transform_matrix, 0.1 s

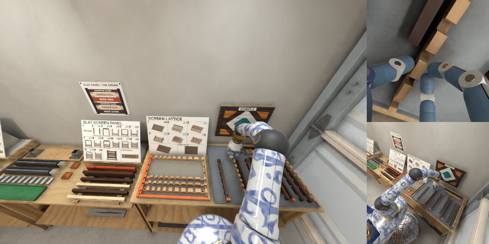R 596 -167 35, 0 0 -100, 0 100 0, 13, tips 0 -27 146, 7 4 147, -8 4 146. Base. Camera 27 154 748, 80 3 -60, 4 -100 0
matrix: -1.000 -0.002 0.002 0.596 -0.002 1.000 -0.005 -0.167 -0.002 -0.005 -1.000 0.035; gripper: 0.013; thumb: 0.000 -0.027 0.146; index: 0.007 0.004 0.147; middle: -0.008 0.004 0.146
base: 0.000 0.000 0.000

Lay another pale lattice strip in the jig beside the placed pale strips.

matrix: -1.000 -0.002 0.003 0.596 -0.002 1.000 -0.005 -0.167 -0.003 -0.005 -1.000 0.029; index: 0.007 0.004 0.146; middle: -0.007 0.004 0.146
